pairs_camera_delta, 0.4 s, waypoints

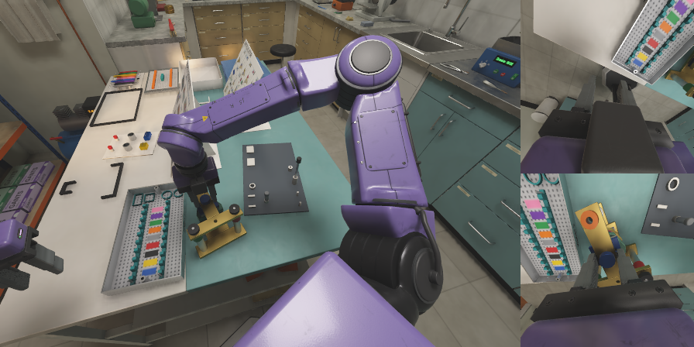R -149 67 553, 0 66 75, 94 -26 23, 36. L -402 180 373, 0 66 75, 86 -39 34, 42. Base. Head -40 49. Camera 600, 0 -66 -75

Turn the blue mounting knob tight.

R: position x=+0 y=+0 z=+0 rotation rx=+0.1 ry=-39.7 rz=-44.6 | L: rotation rx=+0.1 ry=+0.0 rz=+0.0 | base forward=+0 left=+0 turn_left=+0.0 | head pan=+0.1 tilt=+0.0
